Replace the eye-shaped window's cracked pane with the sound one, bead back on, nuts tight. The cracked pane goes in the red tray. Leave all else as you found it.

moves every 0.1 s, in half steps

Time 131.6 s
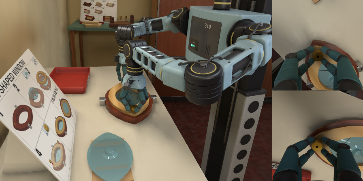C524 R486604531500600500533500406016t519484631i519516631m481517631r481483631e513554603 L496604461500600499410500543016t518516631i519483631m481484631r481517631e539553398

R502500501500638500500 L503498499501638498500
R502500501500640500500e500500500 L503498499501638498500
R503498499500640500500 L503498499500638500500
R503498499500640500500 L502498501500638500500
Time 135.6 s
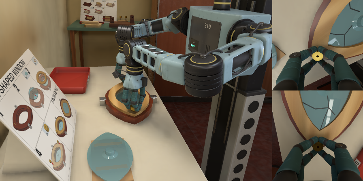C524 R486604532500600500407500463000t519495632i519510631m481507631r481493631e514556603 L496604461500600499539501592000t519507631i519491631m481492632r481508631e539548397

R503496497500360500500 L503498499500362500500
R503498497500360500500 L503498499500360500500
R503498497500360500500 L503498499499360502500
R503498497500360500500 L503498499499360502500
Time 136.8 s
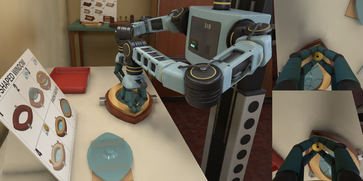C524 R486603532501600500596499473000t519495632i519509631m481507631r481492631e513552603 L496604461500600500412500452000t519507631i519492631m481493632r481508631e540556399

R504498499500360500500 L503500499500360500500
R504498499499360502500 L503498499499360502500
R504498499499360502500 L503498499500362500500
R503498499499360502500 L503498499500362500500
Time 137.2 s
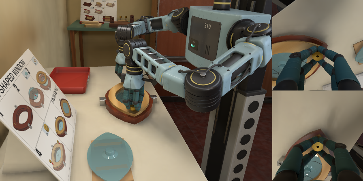C524 R486603532500600500585500553000t520495632i519509631m481507631r481492631e513551603 L496603461500600500475500403000t519507631i519492631m481493632r481508631e541559400

R503498499500368500500 L503500499500370500500
R503498499500406500500 L503500499499406502500
R503498499500450500500
hold
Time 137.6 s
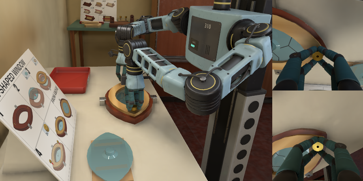C524 R486603532500600500548500588000t520495632i519509631m481507631r481492631e513551603 L496604461500600499526499403000t519507631i519492631m481493632r481508631e541562401

hold
hold
hold
R504488499 L503488499
R504476501 L503476497
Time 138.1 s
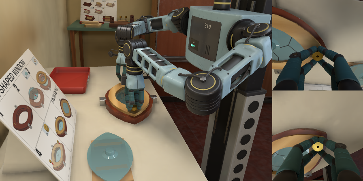C524 R486603532500600500548500588000t520495632i519509631m481507631r481493631e513551603 L496604461500600499526499403000t519507631i519492631m481493632r481508631e541562401

R501460503500504500500 L506462496500502500500
R498454512500514500500 L509456486500508500500
R486462537502544501500 L518464459500530500500e516472465
R477478564500574500500 L527478431500550500500e538458437
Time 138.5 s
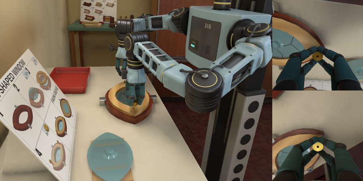C524 R485597534500600500555500583000t519495632i519509631m481507631r481493631e514548605 L497597458500600499521499402000t519507631i519492631m481493632r481508631e541559399

R468494584500596500500 L536494411501566498500e557460422
R468506591502604501500 L539506408501570498500
R472526577502596501500 L534528423501566498500
R479548556502580501500 L525550443500554500500
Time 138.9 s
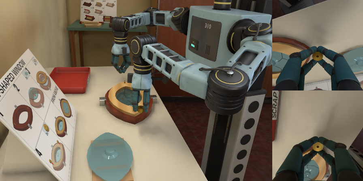C524 R480597548500600500592500540000t519495632i519509631m481507631r481493631e522540612 L503598444500600500482500402000t519507631i519492631m481493632r481508631e552554386

R489564532502558501500 L513566466500540500500
R496570513502540501500 L508570484498528499500
R501560504500526500500 L504560495498518499500
R503548499500516500500 L504548499498512499500
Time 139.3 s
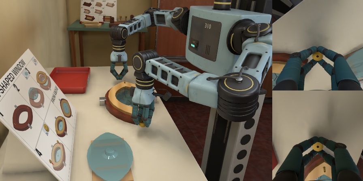C524 R478608552501600500599499513000t519495632i519509631m481507631r481493631e523541612 L504608440500600500463500407000t519507631i519492631m481493632r481508631e556557384

R504534501499510502500 L504534501
R504524499 L503524499
R503514499 L503514499
hold
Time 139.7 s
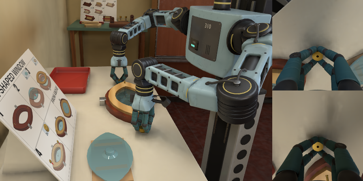C524 R478614552500600500600500507000t519495632i519509631m481507631r481493631e523542612 L504614440500600499460499408000t519507631i519492631m481493632r481508631e557559385

hold
hold
Rt499501499i500498500m500499500r500501500 Lt499499499i500502499m500502498r500498499
Rt499494499i500504500m500505500r500495500 Lt499505500i500496500m500495499r500504500
Rt499486499i500510500m500512500r500488500 Lt500513500i500489500m500488500r500512500
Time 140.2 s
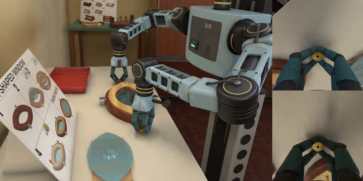C524 R478614552500600500600500507000t519494631i519510631m481508631r481492631e523542612 L504614440500600499460499408000t519508631i519491631m481492631r481508631e557559385

Rt499484500i500513500m500514500r500486500 Lt500514500i500487500m500485500r500514500
Rt500486500i500512500m500513500r500487500 Lt500513500i500487500m500487500r500514500
Rt500493500i500506500m500507500r500493500 Lt500506500i500493500m500493500r500507500
Rt500498500m500503500r500497500 Lt500502500i500497500r500502500
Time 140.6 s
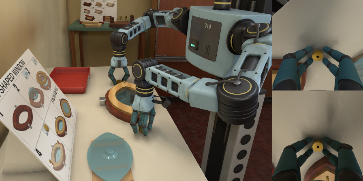C524 R478614552500600500600500507028t519477631i519522631m481522631r481478631e523542612 L504614440500600499460499408028t519523631i519478631m481478631r481522631e557559385

hold
Lt500499500
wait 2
R503486499 L500482500t500512500i500488500m500488500r500512500
R504474499 L500462500502502501500t500518500i500482500m500482500r500518500
R503460499 L502436501502512501500
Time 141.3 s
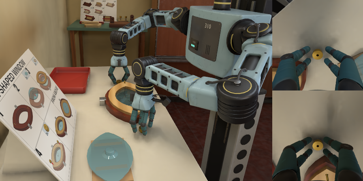C524 R478613552500600500600500507028t518478631i519522631m481523631r481478631e523542612 L504613440500600499460499408037t519527631i519473631m481474631r481526631e557558384

R503452499 L503418505500524500500
R500442500500506500500 L497412528500542500500
R498436499500514500500 L488418557500554500500
R494440498500532500500 L478442592500560500500
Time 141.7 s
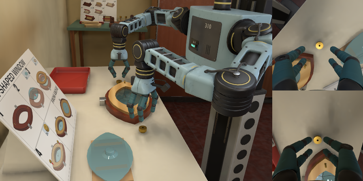C524 R478603552500600500600500504028t518478631i519522631m481523631r481478631e524539613 L503598444500600500442500419063t519540631i519460631m481460631r481539631e552553386

R491448497501548498500 L474468616500560500500
R487458496501560498500 L472488630500558500500
R487468494500566500500 L473496634500556500500
R487472494500568500500 L471498634500556500500
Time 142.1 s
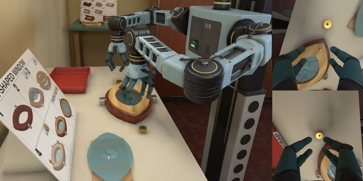C524 R476596552500600500597500478028t518478631i519522631m481523631r481478631e523540612 L499594462500600499420500440063t519540631i519460631m481460631r481540631e537552401

R488474492500568500500 L473500634502556501500
R488474492500568500500 L473502632501556503500
R488472492500568500500 L474508624501552503500
R488472492500570500500 L480530599501540503500
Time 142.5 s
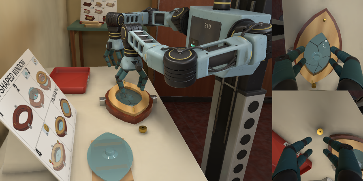C524 R473592551500600500581500441028t518478631i519522631m481523631r481478631e520541610 L494594485501600499405501470063t519540631i519460631m481460631r481540631e527550420

R488474492500570500500e484504491 L486550567503528503500
R488474492500570500500 L495562534
R488474492502568501500 L498560512
R490476492500562500500 L502550501
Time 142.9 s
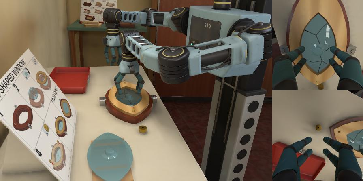C524 R471587549501600500545500411028t518478631i519522631m481523631r481478631e518542609 L491603496501600499401500486063t519540631i519460631m481460631r481540631e526552428

R489478494500556500500 L503538499
R493482496499544502500 L503524499
R495486496500532500500
R499492497500518500500 L501504498
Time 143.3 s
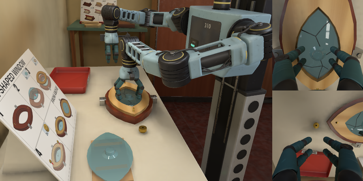C524 R469584549500600500518500402028t518478631i519522631m481523631r481478631e516543607 L491609496500600500401500485063t519540631i519460631m481460631r481540631e527554428

hold
R503498499
hold
hold
Lt500513500i500487500m500487500r500512500
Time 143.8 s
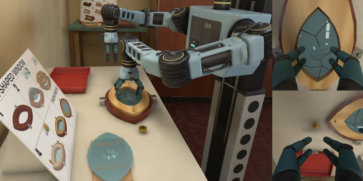C524 R469584549501600500514500401028t518478631i519522631m481523631r481478631e515543607 L491609496500600500401500485064t519540631i519460631m481460631r481540631e527555428

Lt500516500i500485500m500484500
Lt500517499i500484499m500483499r500511500
Lt500507500i500489499m500488499
Lt500507499i500488498m500487498r500505500
Lt500508498i500487498m500486497r500506499
L504494499t500509498i500487497m500486497
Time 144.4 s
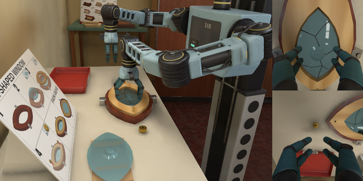C524 R468584549501600500514500401028t518478631i519522631m481523631r481478631e515543607 L491609496500600500401500485079t519548632i519452632m481452632r481547632e527554428

L504480499t500510498i500486497m500485497r500508499
L503464499t500512498i500486497r500509499
L503452499t500513497i500485496m500484496r500510498
L504442495500502500500i500484496r500511498
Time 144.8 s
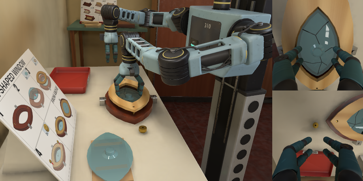C524 R468584549501600500514500401028t518478631i519522631m481523631r481478631e515543607 L491604496500600500401500485079t519547632i519452632m481451632r481547632e526553428

L508430490t500514497m500483495r500512498
R506500487 L517432468500506500500t500515497i500483496m500482495r500513498
R514502469 L531446437500510500500t500516497i500482496r500514498
R528504442 L544466405498514499500t500517496m500481495r500515497
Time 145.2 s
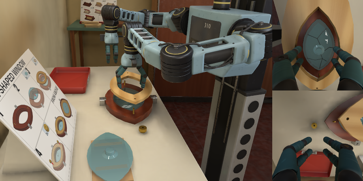C524 R470584546501600500514500401028t518478631i519522631m481523631r481478631e515544606 L494593490499600500401499489079t519548632i519452632m481452632r481548632e526548423

R539506414 L553484385499516497500t500518495i500481495m500480494
R547510395 L555494377499518497500i500480495m500479494r500516496
R552512387e442538433 L557498378499518497500t500519495i500479494m500478494r500517496
R553512385e440526426 L557500378499520497500t500519495i500477494m500477494
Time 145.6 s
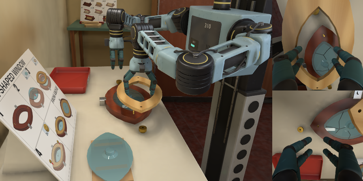C524 R477586528500600500514500401028t518478631i519522631m481523631r481478631e507550598 L503591469499600500400499500079t519549631i519453632m481452632r481548632e534549404

R555510385e440506426 L559500378499520497500t500520495m500476493r500518495
R553510383e440496415 L560500376499518497500i500476493m500475493
R553510383e443488412 L560500376498518499500t500521495i500475493m500474493r500519495
R551520390e451494406 L557500378498518499500t500522495i500474493m500473492
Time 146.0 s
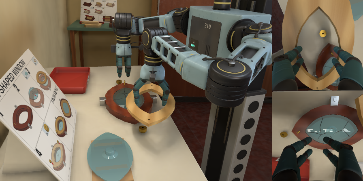C524 R486588508500600501514501401028t518478631i519522631m481523631r481478631e496550584 L512592449499600500401499511080t519549631i519453632m481452632r481549631e550548386

R547532402 L556500382499518497500t500522494i500473492r500520495
R535546425 L548500398499516497500t500523494i500472492m500472492r500521495
R523552455 L539500420499512497500i500471491m500471491r500521494
R511546480 L526498447498508499500t500524493i500470491m500470490r500522494
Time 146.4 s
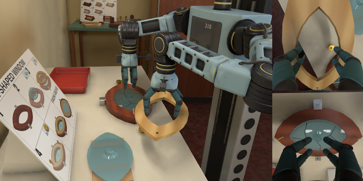C524 R491596496500600501514501401028t518478631i519522631m481523631r481478631e491553572 L520592432499600500402499520080t518549632i519453632m481452632r481549632e568546375

R505528497 L515498473t500525493i500469490m500469490r500523494
Li500468490m500468490
Lt500526492i500467489m500467489r500524493
hold
Lt500527491i500466488m500466488r500525492
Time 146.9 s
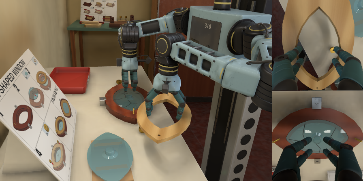C524 R491598496500600500514500401028t518478631i519522631m481523631r481478631e492554572 L521592429500600500402500521080t518549632i519453632m481453632r481549632e572545374

Li500465487m500465487
Lt500528491i500464487m500464487r500526492
R501500503 Li500463487m500463487r500527492
R499500504 Lt500529490i500462486m500463486r500527491
Lt500530490m500462486r500528491
Li500461485m500461485r500529491
Lt500531489i500460484r500529490
Lt500532489i500459484m500460484r500530490
Li500458483m500459484r500531490
R502502501 Lt500533488m500458483r500531489
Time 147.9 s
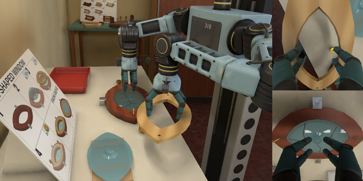C524 R491598496501600500514500401028t518478631i519522631m481523631r481478631e492554572 L521592429500600499402500521080t518549632i519453632m481452632r481549632e572545374

R504516501t500509497i500486496m500487496r500513496 Li500457482r500532489
R504532501t500503500i500497500m500497500r500503500 Lt500534488m500458482
R502542501t500513496i500480493m500481493r500519493 Li500456481m500457481r500533488
R501542503t500498502i500504502m500503502r500496502 Lr500534488
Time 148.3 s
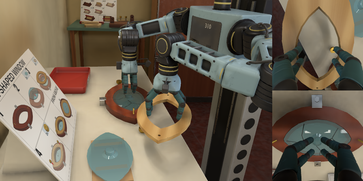C524 R491602496501600500515500401015t518484630i519515629m481515629r481485629e493556572 L521592429500600499402500521080t518549632i519453632m481452632r481549632e572545374

R501536503t500497501 Lt501535487i500455480m500456481
R501528503i500510503 Lr500535487
Lm500455480
Li500454479r500536486
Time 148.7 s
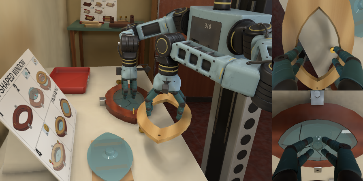C524 R491608496501600500514500401021t518481631i519518631m481518631r481481631e493558573 L521592429500600499402500521080t518549632i519453632m481452632r481549632e572545374

hold
R502500501m500501500 Lr500537485
Lr500538485
hold
Rt500505500i500495500m500495500r500505500 Lr500539484
hold
Rm500495500r500505500 Lr500540483
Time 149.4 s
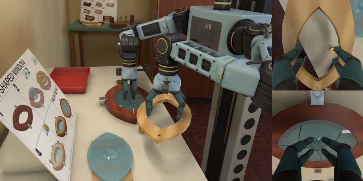C524 R491608496501600500514500401017t518484631i519517631m481517631r481483631e494558573 L521592429500600499402500521080t518549632i519453632m481452632r481549632e572545374

Rt500505500i500495500m500495500r500505500
Rt500505500i500495500m500495500r500505500 Lr500541482
Rm500494500r500505500
Rt500505500i500495500m500494500r500506500
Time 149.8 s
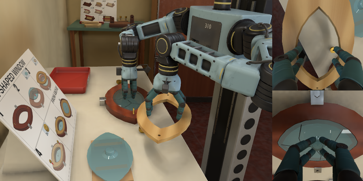C524 R491608496500600500514500401007t518489631i519512631m481513631r481487631e493558573 L521592429500600499402500521080t518549632i519453632m481453632r481549631e572545374

Rt500505500i500495500m500494499r500506499 Lr500542482
Rt500505500i500495500m500493499r500506499
Rt500505500i500495500r500507499 Lr500542481
Rt500504499i500496499m500494498r500506498
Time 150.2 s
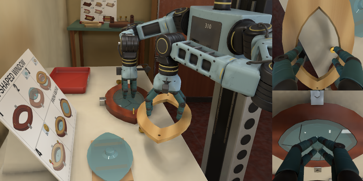C524 R491607496500600500515500401000t519492632i519508632m481509632r481491632e493558573 L521592429500600499402500521080t518549632i519453632m481453632r481549632e572545374

Rt500508496i500489495m500487494r500512495 Lr500543480
Rt500512494i500483491m500481491r500518491
Rt500512494i500482491m500481491r500518491
Lr500544480
R504502501
R504500501
R503498503
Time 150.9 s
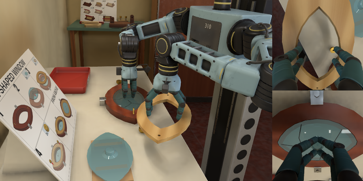C524 R491608496500600500514500401000t519495630i519506631m481505631r481493631e493558573 L521592429500600499402500521080t518549632i519453632m481453632r481549632e572545374

R503490503
R503476503t499509496i500486493m500487493r500514493
R502456501i500485493m500486493r500515493
R502438501t499510495i500484491m500485492r500516492
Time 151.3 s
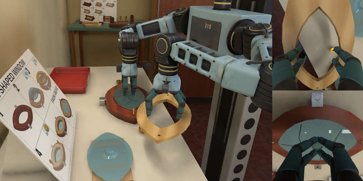C524 R491603496500600500514500401000t519495631i519506631m481505631r481493631e493557573 L521592429500600499402500521080t518549632i519453632m481453632r481549632e572545374

R491428510501500503500
R469428524501502503500
R443444544
R420470564
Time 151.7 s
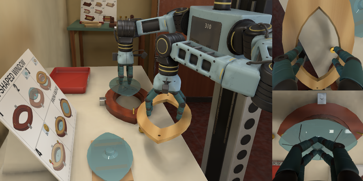C524 R487593499499600500514500401000t519495630i519506631m481505631r481493631e492552575 L521592429500600500402500521080t518549632i519453632m481453632r481549632e572545374

R405488576500502500500
R398498580500504500500
R397500582
R395502581
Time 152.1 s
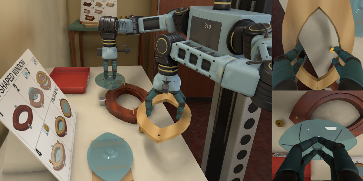C524 R467592514500600500512500401000t519495630i519506631m481505631r481493631e496549583 L521592430500600499402500521080t518549632i519453632m481453632r481549632e572545374

R395502581501504503500e511484525
R395502581e507484517
R397500582501504503500
R397500582
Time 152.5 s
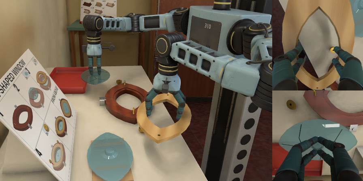C524 R449593528501600500510500401000t519495630i519506631m481505631r481493631e497547587 L521592430500600499402500521080t518549632i519453632m481453632r481549632e572545374

R397500582501504503500
R395500581
R395500581501504503500
R396500579
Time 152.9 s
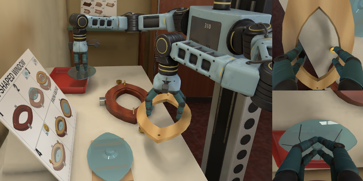C524 R433593540501600500509500400000t519495630i519506631m481505631r481493631e495546584 L521592430500600499402500521080t518549632i519453632m481453632r481549632e572545374

R403510576501504503500
R417526565
R442540548
R468546527
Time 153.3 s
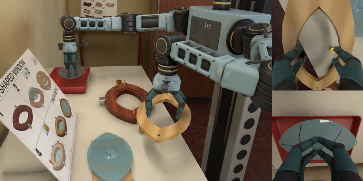C524 R417598552501600499507499400000t519495630i519506631m481505631r481493631e491545575 L521592430500600499402500521080t518549632i519453632m481453632r481549631e572545374

R488538511
R499522502
Lt502534487
hold
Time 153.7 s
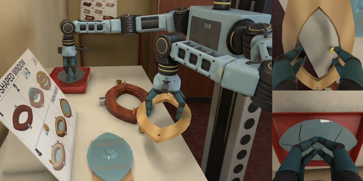C524 R416602553500600500507500400000t519495630i519506631m481505631r481493631e491547573 L521592430500600499402500521080t519549632i519453632m481453632r481549631e572545374

hold
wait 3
R505496497
hold
hold
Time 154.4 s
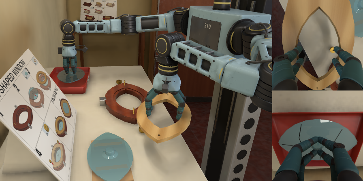C524 R416602553500600500507500400000t519495630i519506631m481505631r481493631e491547574 L521592430500600499402500521080t519549632i519453632m481453632r481549631e572545374

hold
R501514498
R499532497
R499542497
